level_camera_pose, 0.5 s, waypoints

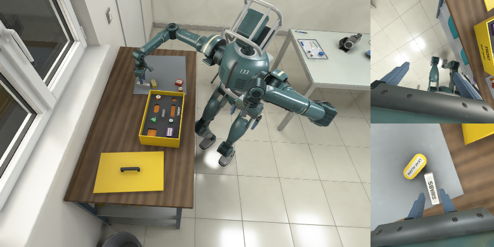R -259 1043 1098, 0 100 0, -21 0 -98, 37. L 306 784 582, 0 100 0, -71 0 71, 110. Base. Camera 1107, 3 82 57, 100 -4 0
R435761524500600500479500402037 L576696396500600500429500571110 B500500500

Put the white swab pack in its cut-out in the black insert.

R435767524500600500478500402037
